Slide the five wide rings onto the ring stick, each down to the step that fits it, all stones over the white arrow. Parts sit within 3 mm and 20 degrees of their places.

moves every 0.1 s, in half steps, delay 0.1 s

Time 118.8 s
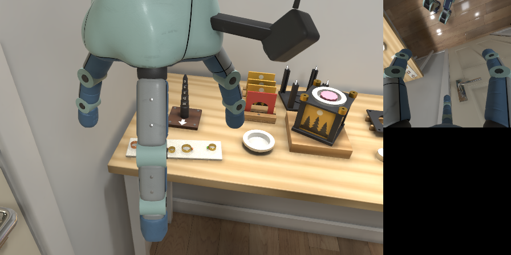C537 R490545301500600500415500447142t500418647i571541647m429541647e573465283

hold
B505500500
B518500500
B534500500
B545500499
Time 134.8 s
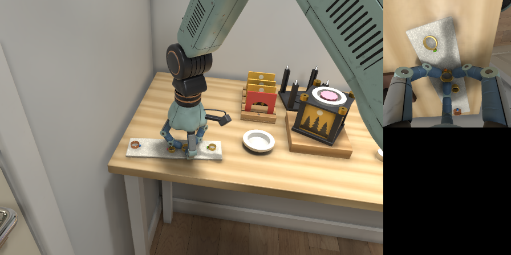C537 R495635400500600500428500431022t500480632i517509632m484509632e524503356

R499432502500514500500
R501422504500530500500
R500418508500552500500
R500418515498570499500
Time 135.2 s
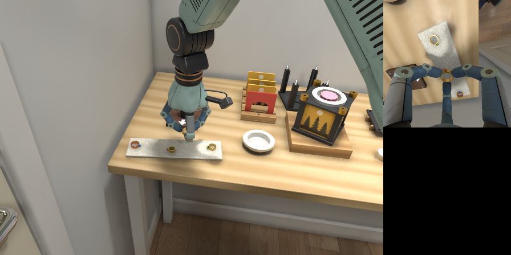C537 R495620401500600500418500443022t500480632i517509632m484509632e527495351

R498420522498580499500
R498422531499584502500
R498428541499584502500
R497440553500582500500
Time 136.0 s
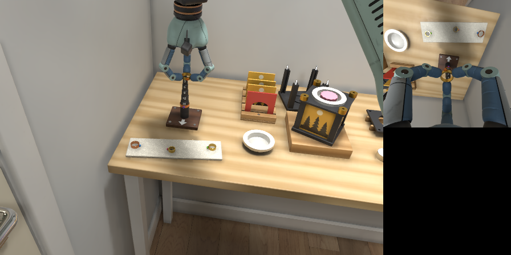C537 R494593421500600500418500557022t500480632i517509632m484509632e532492350

R495500567500544500500
R496502548502522501500
R499500529502508501500
R499500512
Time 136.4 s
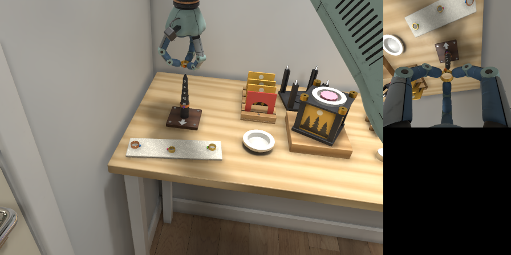C537 R493593434500600500437500578022t500480632i517509632m484509632e530503359

hold
Ri499499499
hold
hold
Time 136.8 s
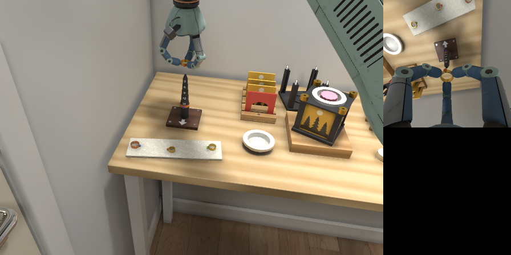C537 R493593435500600500437500578022t500480632i517509632m484509632e530504360

hold
R501520502
R501540502
R501556502
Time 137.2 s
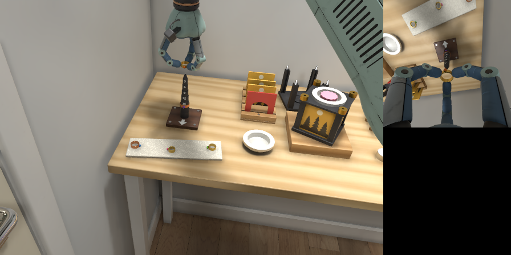C537 R493596435500600500437500578022t500480632i517509632m484509632e530505361

R501562502
R499564502
R500562500
R500554500
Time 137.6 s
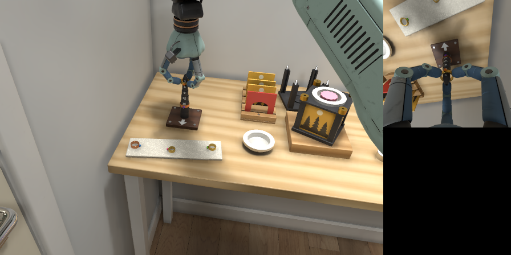C537 R493609435500600500437500578022t500480632i517509632m484509632e528510364

R500540500
R500530500
R501526498
R500522500
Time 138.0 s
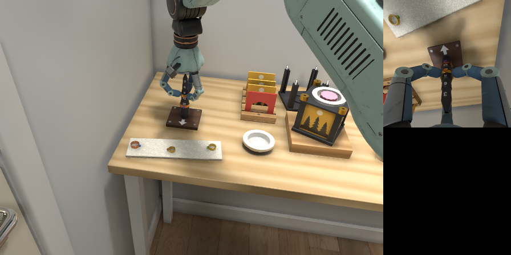C537 R493618435500600500437500578022t500480632i517509632m484509632e527514366

R500518500
R500510500
R500504500
Rm500499500
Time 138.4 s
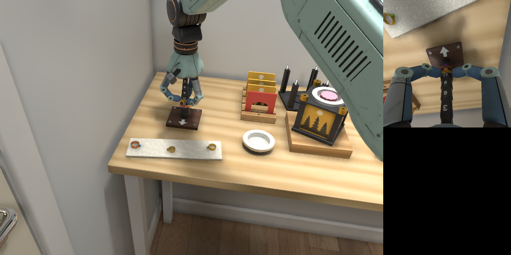C537 R493621435500600500437500578022t500480632i517509632m484509632e527516367

hold
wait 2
Rt500499500i501501500m499501500
Rt500497500i503502500m498502500
hold
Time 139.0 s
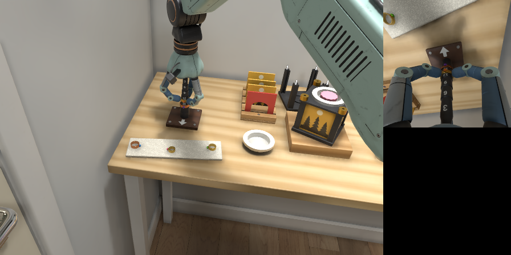C537 R493621435500600500437500578023t500479632i517509632m483509632e527516367

Ri502501500m498502500
hold
Ri501501501
Rt500500501
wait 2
R500480500
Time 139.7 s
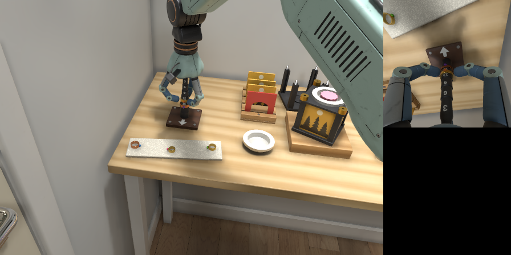C537 R493621435500600500437500578029t500477633i520511632m481511632e527516367

R500454500
R500424500
R500404500
R499402498500496500500
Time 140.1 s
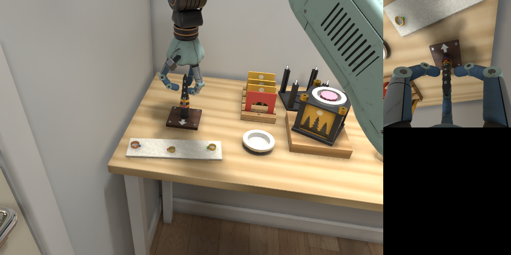C537 R493609435500600500437500578029t500477633i520511632m481511632e528511365

R494418492500490500500
R481450478500470500500
R464484462498448499500
R447516441498434499500
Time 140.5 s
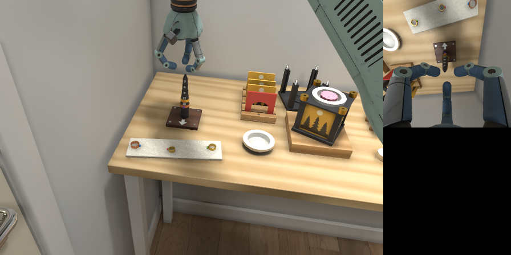C537 R490594432500600501426499567029t500477633i520511632m481511632e529503359

R434536427500428500500
R432546420500426500500
R431550422500426500500
R436558430500428500500
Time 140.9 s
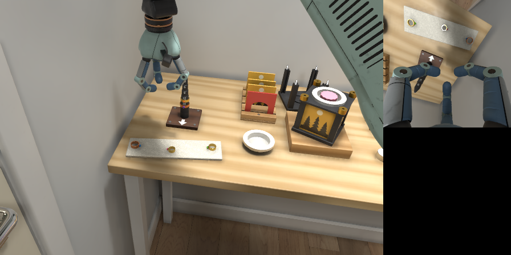C537 R477602416500600500402500519029t500477633i520511632m481511632e523500353

R441572433500428500500
R454586447500436500500
R468588465500450500500
R484572483500470500500
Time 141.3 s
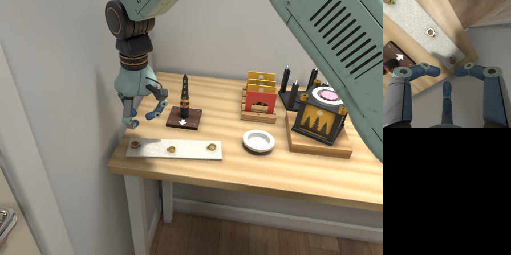C537 R465619403500600500405500470029t500477633i520511632m481511632e515504351

R495548495
R501524498500498500500
R500510500
R500504500
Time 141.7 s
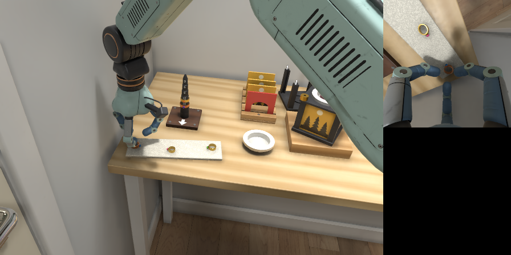C537 R464628402500600500408500461029t500477633i520511632m481511632e511510353

hold
hold
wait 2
R498514499
R494528500
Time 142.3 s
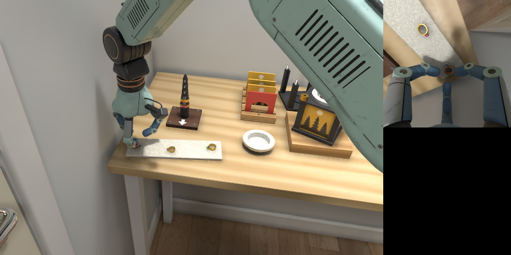C537 R464628402500600500408500461029t500477633i520511632m481511632e511510353

R496530501
R498524499
R500518500
R500514500
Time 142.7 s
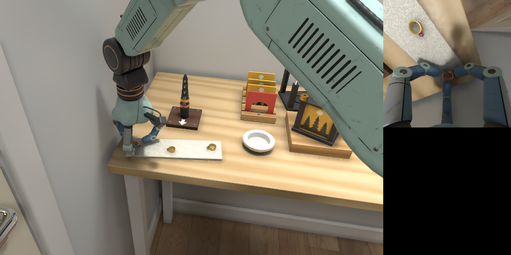C537 R463634402500600500408500461029t500477633i520511632m481511632e509514354

hold
hold
Rt500505500i496498500m504498500
hold
Rt500505500
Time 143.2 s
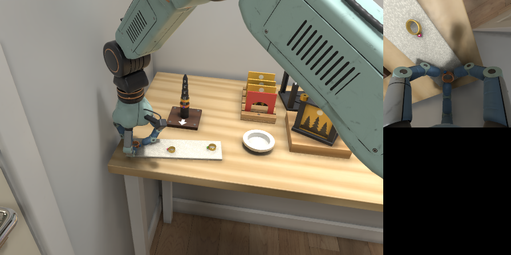C537 R463635402500600500408500461028t500478633i520511632m481511632e509515354

Rt500504500i496498500m504498500
Rt500503500i496498500m504498500
Rt500501500i500500501m499500500
Rt500500499i498499499m502499499
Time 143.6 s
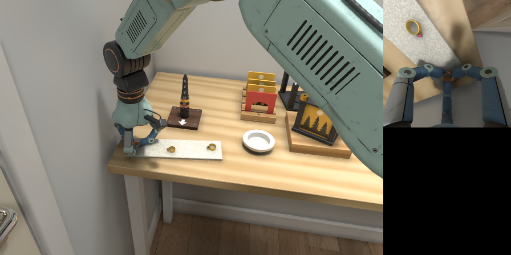C537 R463635402500600500408500461019t500483633i516509633m485509633e509515354

Rm502499498
hold
hold
R500482500
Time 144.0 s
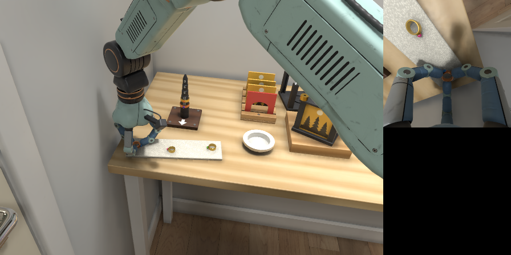C537 R463635402500600500408500461019t500483632i516509632m485509632e509515354

R500458500500502500500
R501430502500510500500
R505412505500522500500
R512406511500544500500
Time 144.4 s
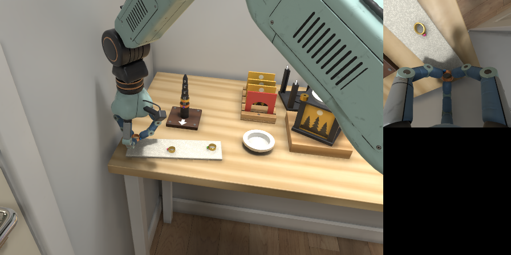C537 R463627402500600500407500464019t500483632i516509632m485509632e511510352

R518408519499562502500
R527414530498572501500
R537422541498574499500
R547434551500576500500
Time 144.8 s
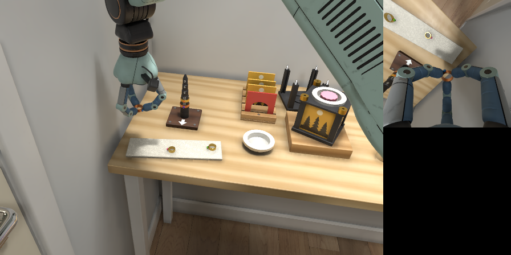C537 R467607406499600500400499505019t500483632i516509632m485509632e517500349

R553448559500576500500
R562462566498576499500
R564474570500576500500
R564488570500568500500
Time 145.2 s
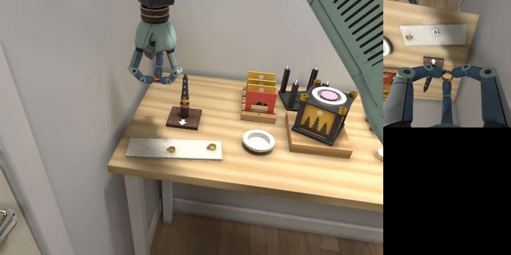C537 R478595419500600500419500559019t500483632i516509632m485509632e524499352

R563496568500560500500
R549500552500538500500
R531502533501518498500
R516500519
